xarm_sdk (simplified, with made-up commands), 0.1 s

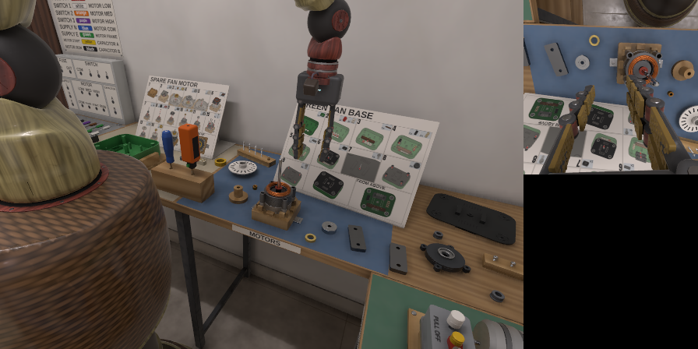R 378 -404 216, 0 1 -100, 3 100 1, 46. Base. Camera -242 -489 484, 83 28 -48, 33 -94 3
arm.set_servo_cartesian([378.4, -404.1, 216.1, 179.3, 0.1, 178.0])
arm.set_gripper_position(299)
base.move(0.0, 0.0, 0.0)

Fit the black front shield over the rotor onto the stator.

arm.set_servo_cartesian([375.2, -460.3, 192.5, 179.6, 0.1, 180.5])
arm.set_gripper_position(556)
base.move(-0.1, 0.0, 0.0)
